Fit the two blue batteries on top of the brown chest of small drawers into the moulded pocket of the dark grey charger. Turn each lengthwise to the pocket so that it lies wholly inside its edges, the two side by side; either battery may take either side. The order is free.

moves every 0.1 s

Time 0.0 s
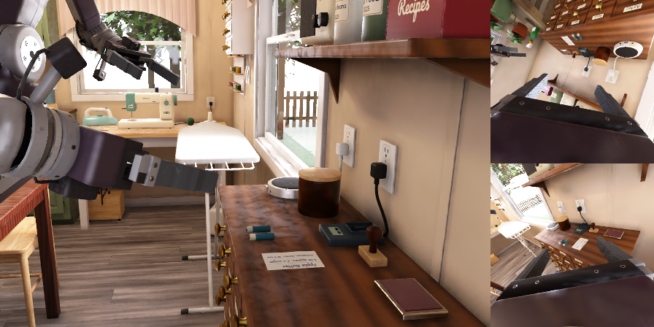C514 R480535378557534575578506438110e434447332 L450513507573538443556515581110e392445503

R498500502 L498501501
L499501502
L502503501502501501500
R498501501 L507507499504503503500
L514511498507506505500
L520513496511508507500
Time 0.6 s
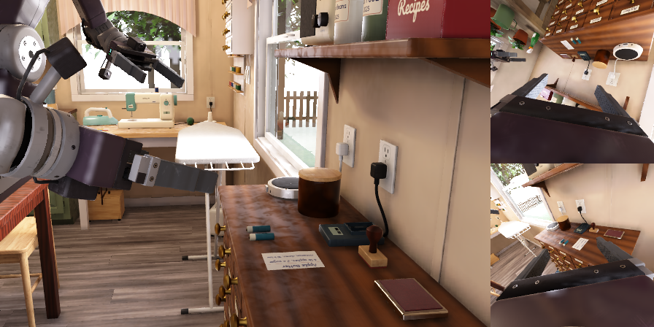C514 R480535378556534575578506438110e435447332 L453516507569544442559513580110e395445502

L525515494514510508500
L526517490518513507500
R498500501 L525519484523518506500
L522521479528524505500
L519520476532530503500
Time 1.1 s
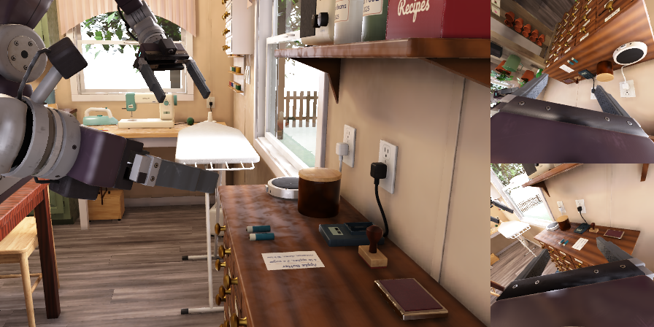C514 R480535378557535575578506438110e434447332 L466524500548568445576498564110e407441492

L519516477535534499500
L522510479536537496500
L525504479537541493500
L526500479537545491500
L527495477535547489500
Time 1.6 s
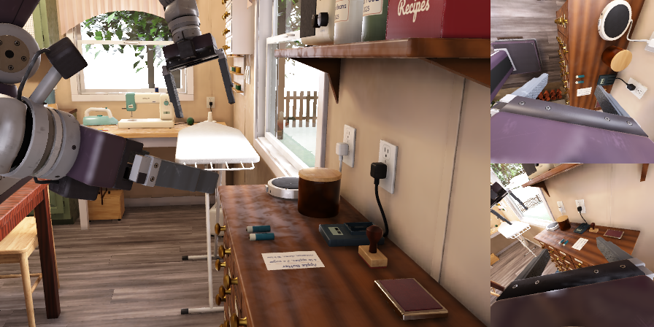C514 R480535377557534575578506438110e434447332 L480530486525595481594472481110e412435473

L529490473533548488500
L530485469531547487500
L530481465527544486500
L527480462522539487500
L521481463518534488500
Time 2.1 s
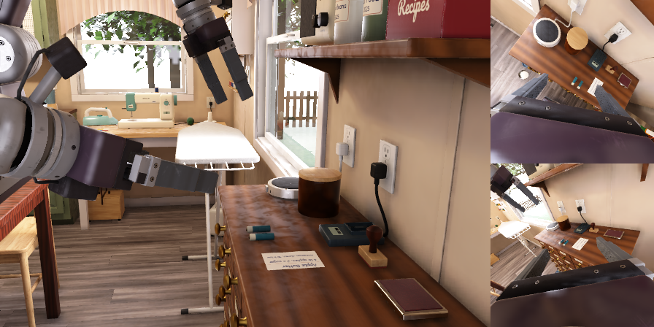C514 R480535377556534575578506438110e434447332 L496522469542591506539488409110e407432460

L516484468513527490500
L510488476509519493500
L505493486505512495500
L501497495
hold
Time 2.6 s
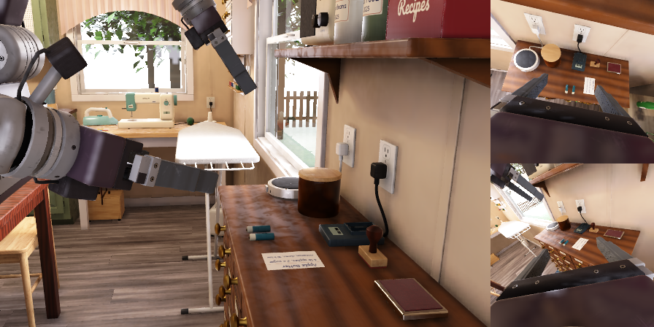C514 R480535377556534575578506438110e434447332 L502516457554584505507501400110e404431457

hold
hold
hold
L497501503
L496501504
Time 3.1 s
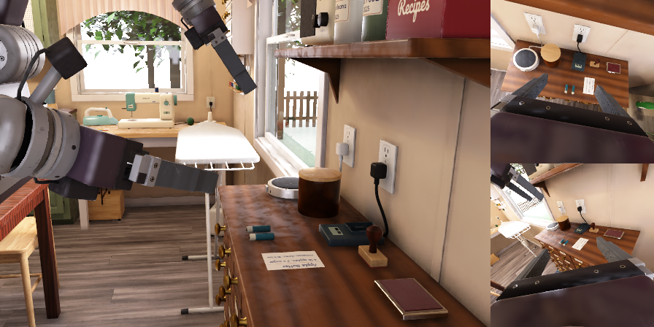C514 R480535377556534575578506438110e434447332 L502516457554584504508500400110e404431457

L496501505
L497501504
hold
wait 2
R498503502 L498503502
R498508502e505513497 L498508502e512511498
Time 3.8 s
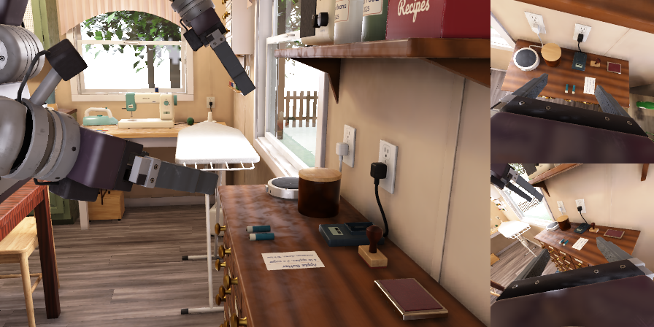C514 R480536378556534575578506438110e435448332 L501517457554584504508500400110e404431457

R498514501e504518498 L498514502e511518498
R499518501e503523499 L498518502e510523498
R499522501e505526497 L498521503e512524498
R498526502e508531494 L498526503e514525498
R498526501e508530494 L498526502e514525498
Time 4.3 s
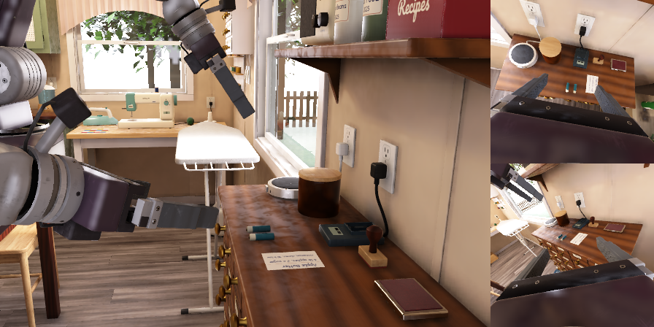C514 R480547378556534575578506438110e435458331 L501528457554584504508500400110e404441457

R498523501e505527496 L499523502e512524498
R498521501e504525498 L498521502e511524498
R498521502e504526498 L497521502e511524498
R498522502e505527497 L497522502e511524498
R498521501e504526498 L498521502e511524498
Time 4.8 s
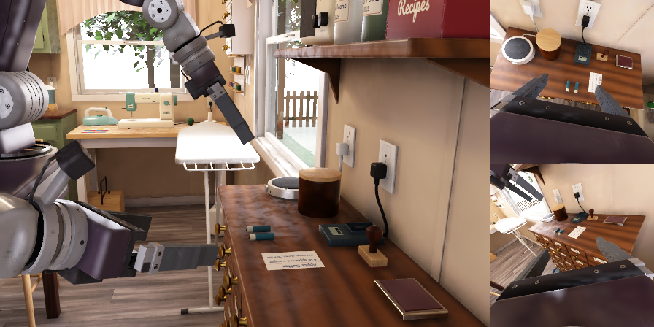C514 R480558378556534575578506438110e436470331 L501540457554584504508500400110e404452457

R499522501e504526498 L499522502e512524498
R499521501e504525498 L499521502e511524498
R498520501e503524498 L498520503e510524498
R498520501e503525498 L498521503e510524498
R498522502e505527497 L498522502e511524498
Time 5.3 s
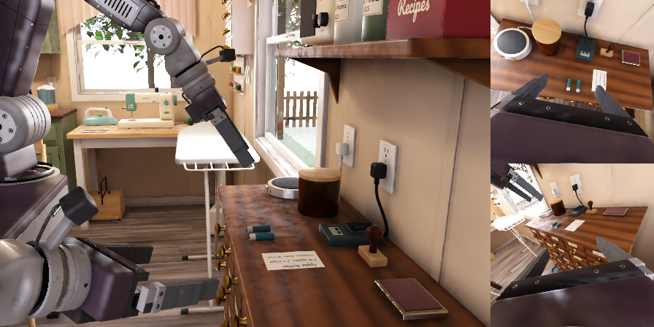C514 R480569378556534575578506438110e436480331 L501551457554584504508500400110e404463457

R498521502e505526498 L498521502e511524498
R499521501e504525498 L498520502e510524498
R498522501e504526498 L498522502e510524498
R498521501e504526498 L498521502e510524498
R498521501e504525498 L499521502e510524498
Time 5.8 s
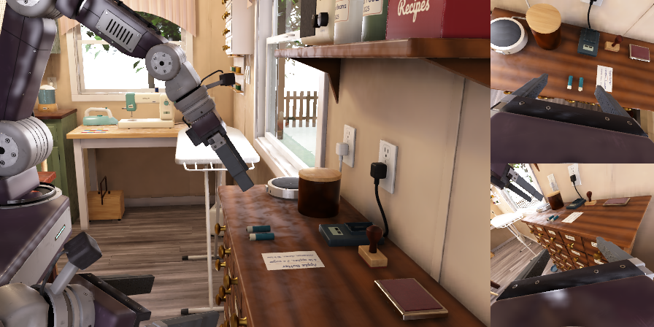C514 R480580378556534575578506438110e436492331 L501562457554584504508500400110e404474457

R499521501e504525498 L499521502e510524498
R499522502e505527497 L498523502e511524498
R498521502e504525498 L498521502e510524498
R498518501e501522500 L498517502e508524498
R498512501e499517502 L498512502e507521498
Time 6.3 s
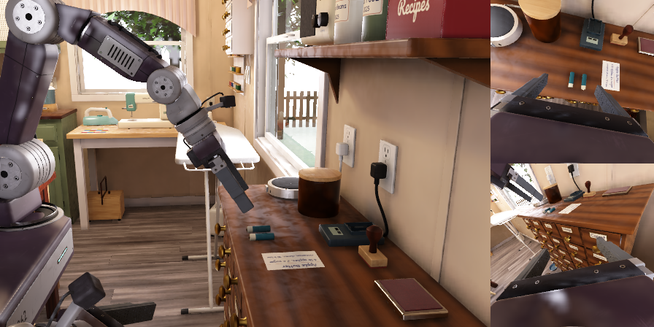C514 R480591378556534575578507438110e435502331 L501572457554584504508500400110e404485457

R498506501e501511500 L499506502e509513498
hold
hold
L498502502
hold
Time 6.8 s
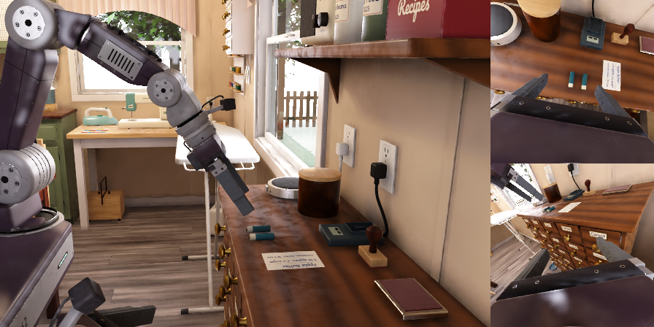C514 R480591378556534575578506438110e434504332 L501573457554584504508500400110e404488457

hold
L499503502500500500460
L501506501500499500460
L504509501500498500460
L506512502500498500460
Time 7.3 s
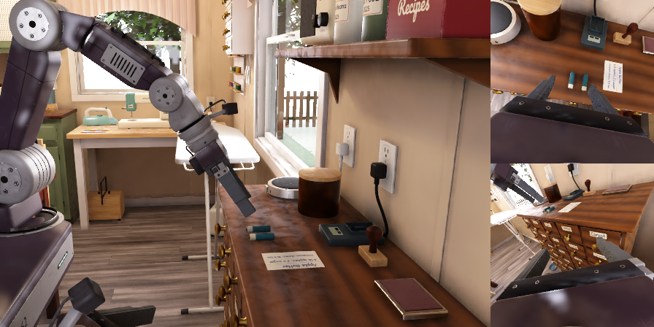C514 R480591378556534575578506438110e434504332 L503575457554584505510500400070e406488457

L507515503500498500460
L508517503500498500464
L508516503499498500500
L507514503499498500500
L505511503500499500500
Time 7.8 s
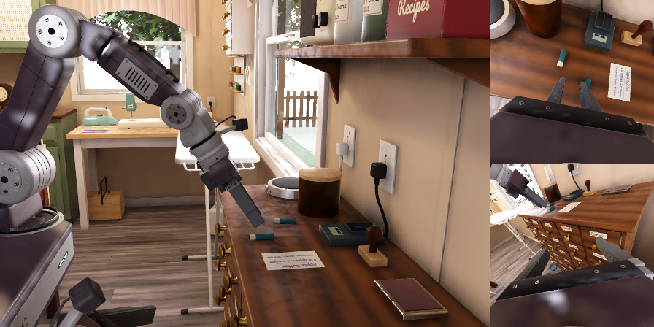C514 R480592378556534575578506438110e434504332 L507583458553584507513500401034e414491457

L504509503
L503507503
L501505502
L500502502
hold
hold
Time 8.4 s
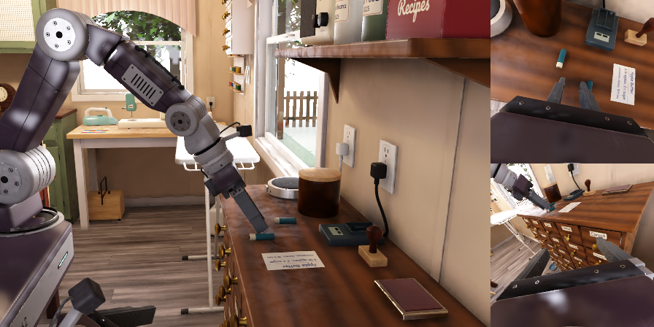C514 R480592378556534575578506438110e434504332 L509586458553584507513500401034e417492457

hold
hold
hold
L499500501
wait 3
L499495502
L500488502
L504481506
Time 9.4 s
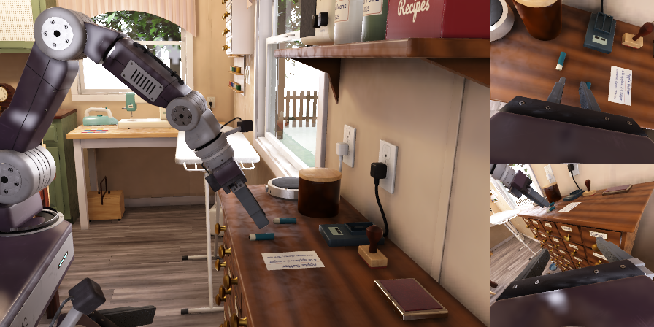C514 R480592378556534575578506438110e434504332 L510582458553584507513500401034e416492457

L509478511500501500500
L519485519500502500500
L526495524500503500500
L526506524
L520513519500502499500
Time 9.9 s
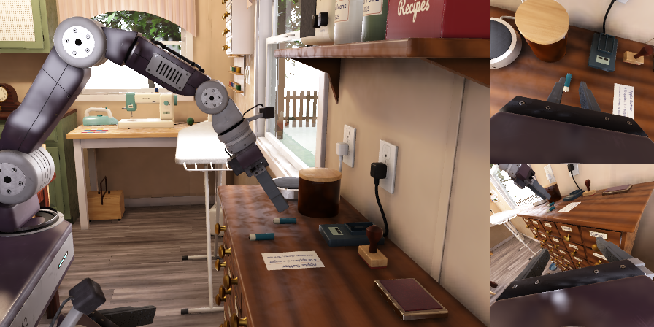C514 R480592378556535575578506438110e434504332 L521579468553585505510500400034e422495460

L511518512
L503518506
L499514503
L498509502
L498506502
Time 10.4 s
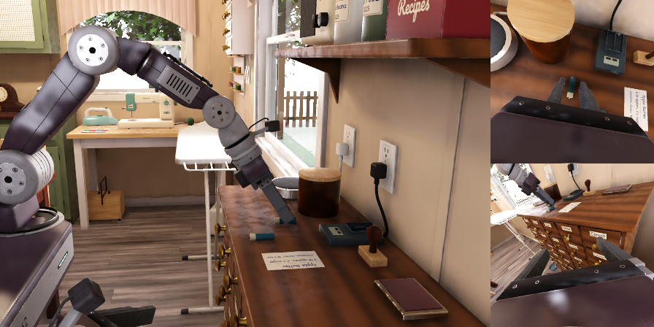C514 R480592378556534575578506438110e434504332 L524585470554584505509500400034e428499462

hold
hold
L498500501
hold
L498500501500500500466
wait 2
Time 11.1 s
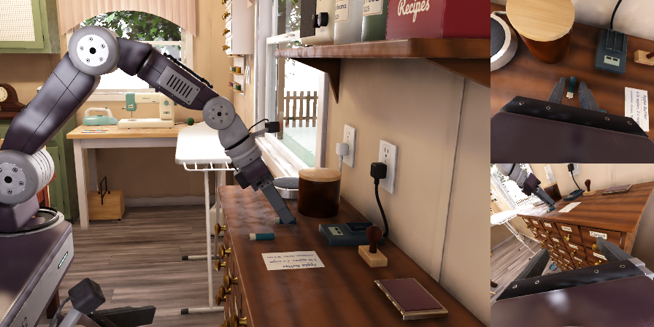C514 R480592378556534575578506438110e434504332 L524586470554584505509500400017e428499462

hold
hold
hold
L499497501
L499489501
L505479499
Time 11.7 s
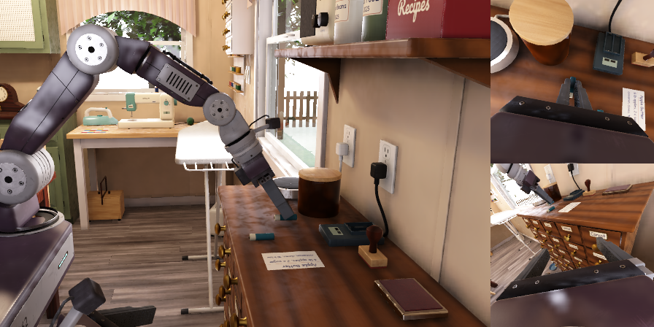C514 R480592378556534575578506438110e434504332 L524582469554584505509500400012e427498462

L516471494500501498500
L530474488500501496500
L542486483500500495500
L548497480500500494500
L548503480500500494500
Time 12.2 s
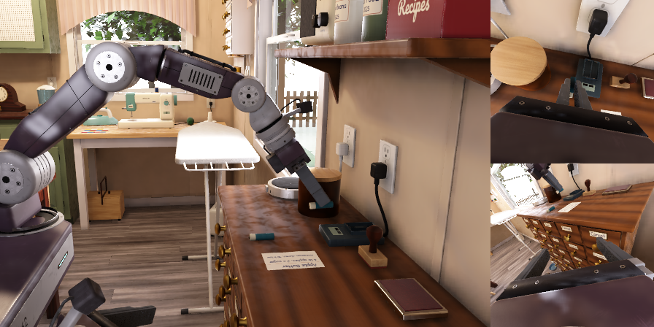C514 R480592378557535575578506438110e434504332 L544574461558581505509500400012e436506459

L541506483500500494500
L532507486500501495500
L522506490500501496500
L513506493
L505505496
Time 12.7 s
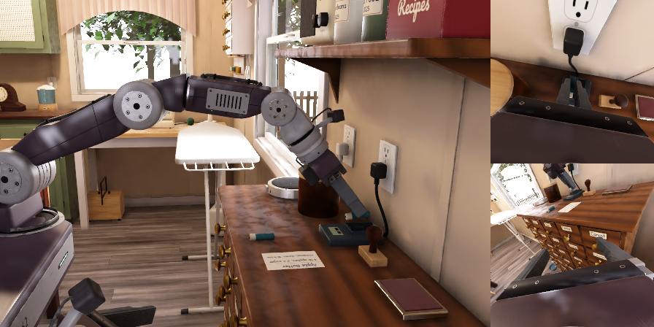C514 R480592378557534575578506438110e434504332 L559577455562578505508500400012e449522455

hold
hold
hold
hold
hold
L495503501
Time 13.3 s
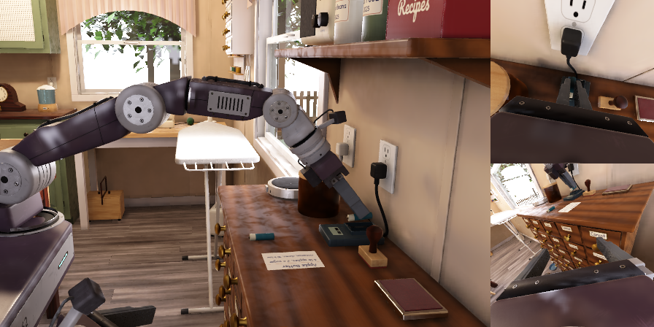C514 R480592378556534575578506438110e434504332 L559577454563578505508500400012e450524455

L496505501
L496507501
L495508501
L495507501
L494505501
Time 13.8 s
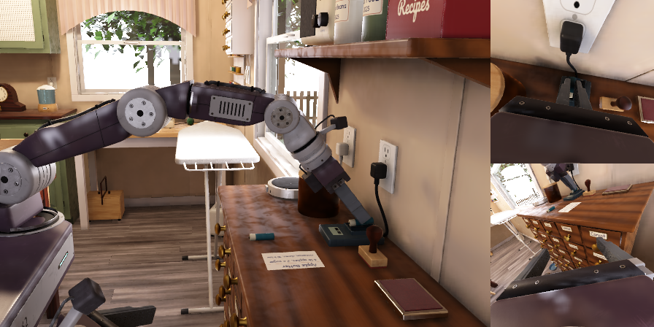C514 R480592378556534575578506438110e434504332 L560580454563578505508500400012e451525455

L494504501
L494503501500500500510
L494503502500500500504
hold
hold
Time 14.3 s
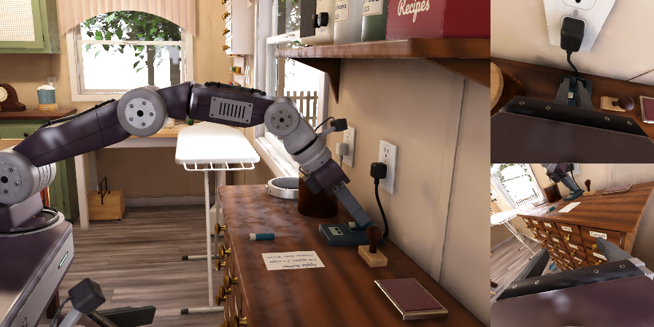C514 R480592378556534575578506438110e434504332 L560581454563578505508500400016e451525455

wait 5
L494501500
hold
hold
hold
L491495501
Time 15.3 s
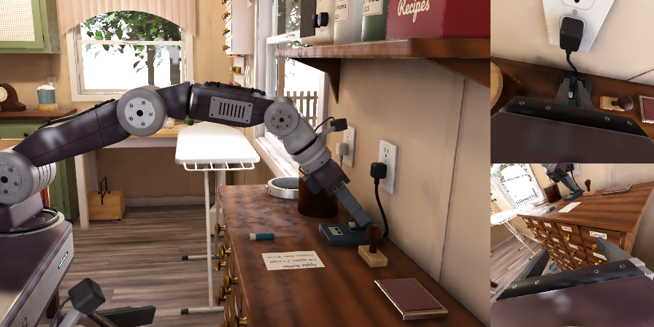C514 R480592378556534575578506438110e434504332 L560581454562578505508500400016e451525455

L486488500500500499518
L475486498
L464489496
L453492495499499502500
L445495494499498504500
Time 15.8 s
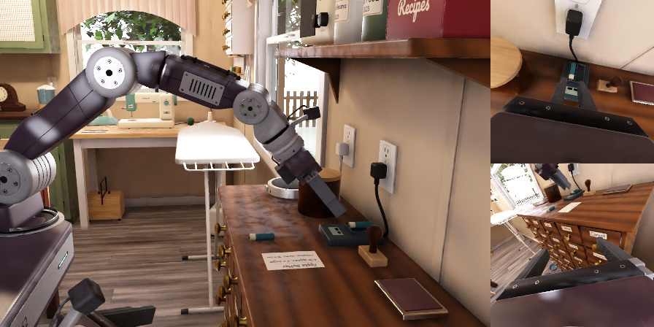C514 R480592378556534575578506438110e434504332 L547575452563577506509500400026e439508454

L441498494499498506500
L440502494499498507500
L445508495500498507500
L452514496500498506500
L466520497
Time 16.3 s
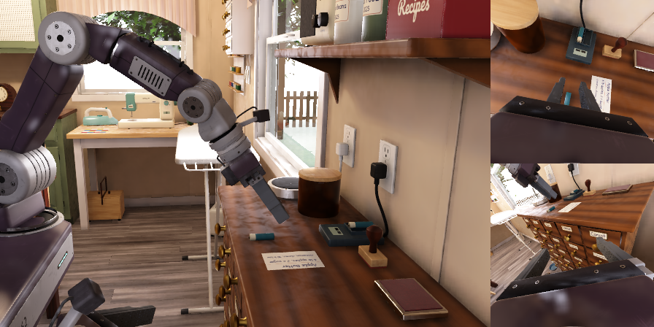C514 R480592378556534575578506438110e434504332 L517577449556583507513500401034e420494453

L480524499499499503500
L491522500
L496516501
L498509501
L498504501
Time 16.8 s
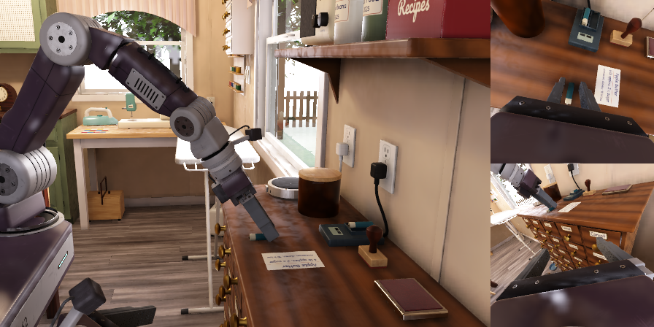C514 R480592378556534575578506438110e434504332 L514586448554584507513500401034e421494453

hold
hold
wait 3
L499500502
hold
hold
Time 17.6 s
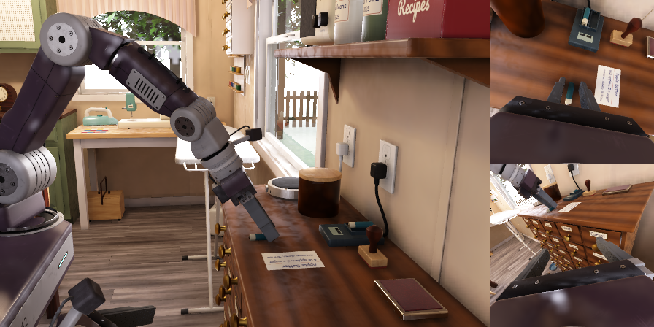C514 R480592378556534575578506438110e434504332 L514586448554584507513500401034e421494453

L498500502500500499466
hold
L499500501500500500500
L499500501
hold
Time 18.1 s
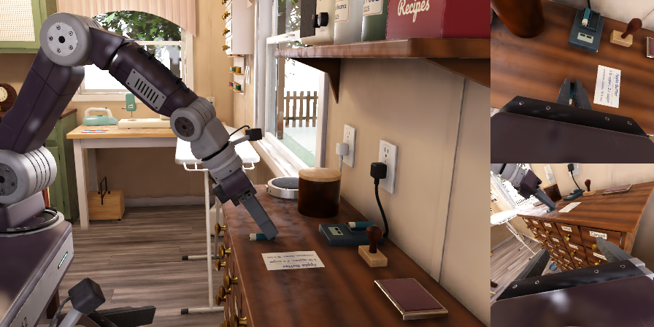C514 R480592378556534575578506438110e434504332 L514586448554584507513500401012e421494453

L498495502
L499487501
L507478501500500499500
L518470502500501498500
L534474502501501496500
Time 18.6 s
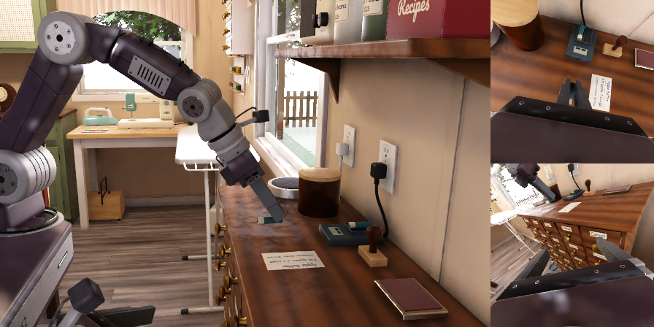C514 R480591378557534575578506438110e434504332 L520575448555583507513500401012e420494453

L548484502501501494500
L555494503501502492500
L557499503500502491500
L554502503500502491500
L549504502501502492500
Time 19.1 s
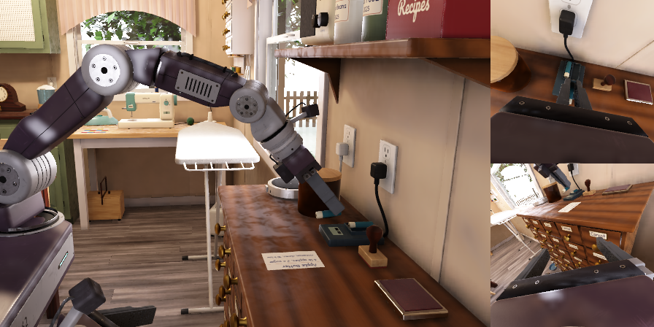C514 R480592378557535575578506438110e434504332 L548573449564576506510500400012e437507453

L540506502501501493500
L532506502501501494500
L522505502
L513505502500500498500
L504504502
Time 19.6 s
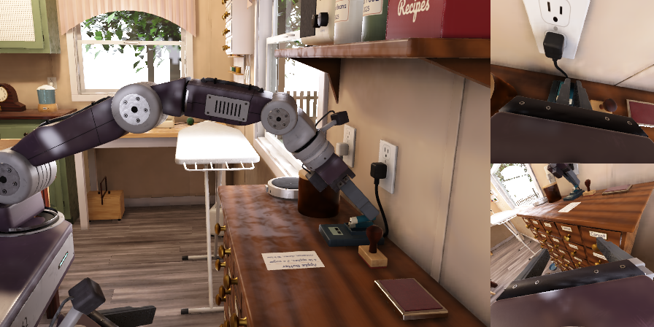C514 R480592378557535575578506438110e434504332 L563576449568573506509500400012e450523452

hold
hold
hold
hold
L495504501
L495507501
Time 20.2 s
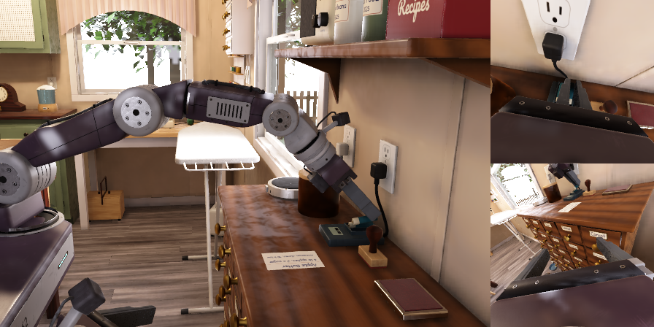C514 R480592378556534575578506438110e434504332 L564576449569572506509500400012e450525452

L495508501
L494508502
L494507502
L494504502500500500510
L494503501500500500504
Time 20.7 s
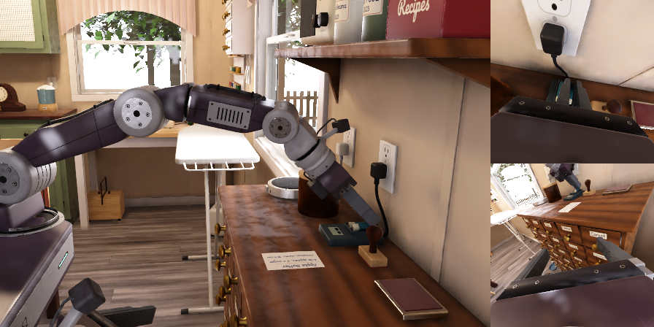C514 R480592378556534575578506438110e434504332 L564579449569572506509500400012e451525452

hold
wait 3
L495501502
hold
hold
hold
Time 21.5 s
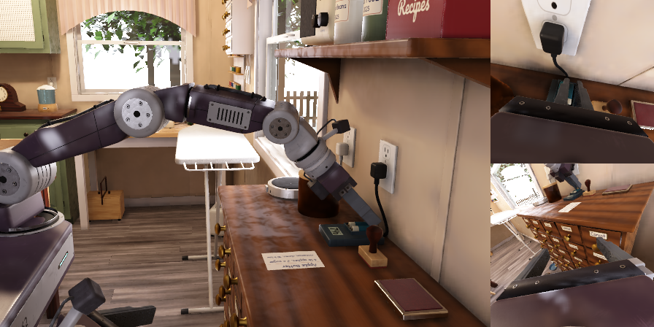C514 R480592378556534575578506438110e434504332 L564579449569572506509500400016e451525452

L493495501
L490488501500500500540
L480485500500500500540
L468484498500500499540
L458486497500500499531
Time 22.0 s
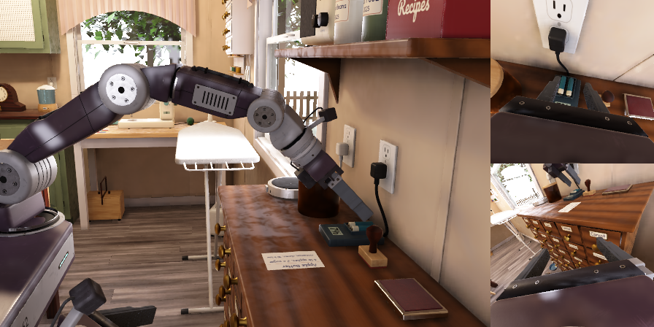C514 R480592378556534575578506438110e434504332 L555573448569572506509500400068e444515452

L453488497499500501500
L455489498499500504500
L459490498499500507500
L466491499499500509500
L472492499499500510500
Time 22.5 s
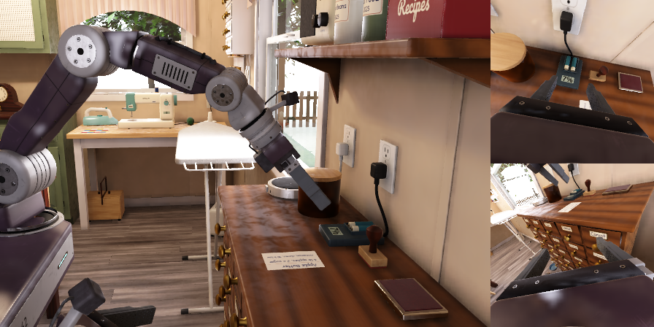C514 R480592378556534575578506438110e434504332 L535567447563577505509500400070e428499452

L479494499499500509500
L485496500500500507500
L492498501500500504500
L496499501
hold
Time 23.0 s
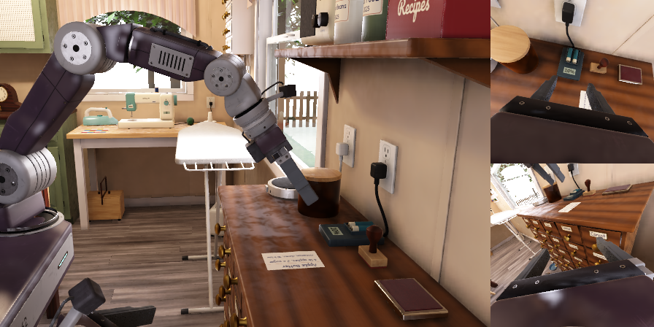C514 R480592378556534575578506438110e434504332 L530565446557582505509500400070e426498452

hold
hold
hold
hold
hold
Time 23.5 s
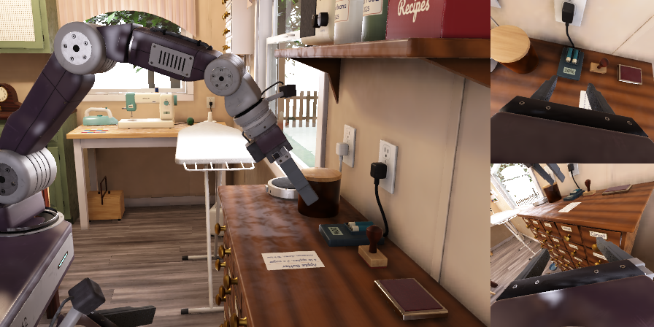C514 R480592378556534575578506438110e434504332 L531565446556582505509500400070e427498452

hold
hold
hold
hold
hold
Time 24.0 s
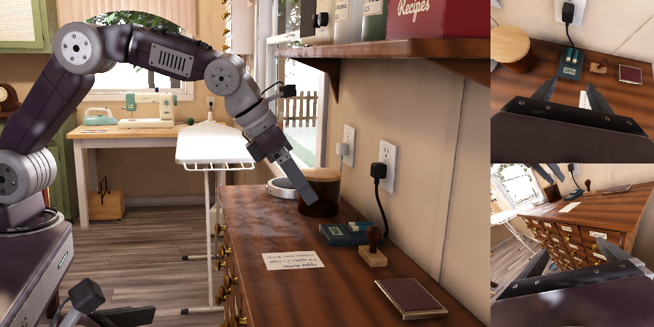C514 R480592378556534575578506438110e434504332 L531565446556582505509500400070e427498452

done
